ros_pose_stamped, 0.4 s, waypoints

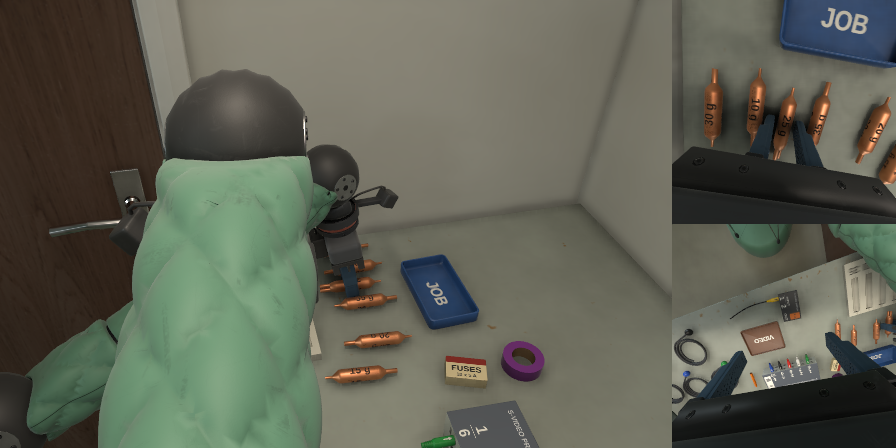R 639 54 270, 0 0 -100, 0 100 0, 110. L 764 406 16, 16 1 -99, 6 -100 0, 27. Camera 660 -260 653, 10 79 -61, 99 -13 0
right_pose: {position: {x: 0.6392, y: 0.0543, z: 0.2699}, orientation: {x: 0.000, y: -1.000, z: 0.000, w: 0.001}}
right_gripper: {position: 0.1100}
left_pose: {position: {x: 0.7645, y: 0.4060, z: 0.0165}, orientation: {x: -0.996, y: -0.028, z: -0.080, w: 0.003}}
left_gripper: {position: 0.0273}

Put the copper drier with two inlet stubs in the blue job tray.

left_pose: {position: {x: 0.7646, y: 0.4059, z: 0.0170}, orientation: {x: -0.996, y: -0.028, z: -0.079, w: -0.001}}
left_gripper: {position: 0.0003}
